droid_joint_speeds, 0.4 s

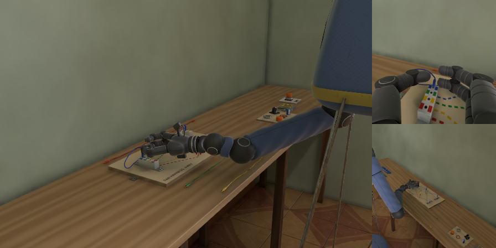R joints 14 25 -62 99 42 -20 110, 776 5 97, 96 24 -14, 25 -97 4, 14, tips 0 -19 159, 15 18 160, -15 18 160. Torso joints 900. Base. Camera -66 1033 604, 52 -80 -31, -84 -54 0

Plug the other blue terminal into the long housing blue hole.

[0.05, -0.13, 0.02, -0.11, -0.03, 0.00, -0.02, 0.91, 0.000, 0.000, 0.000, 0.000, 0.000, 0.000, 0.000, 0.000, 0.000, 0.000, 0.000, 0.000, -0.002]
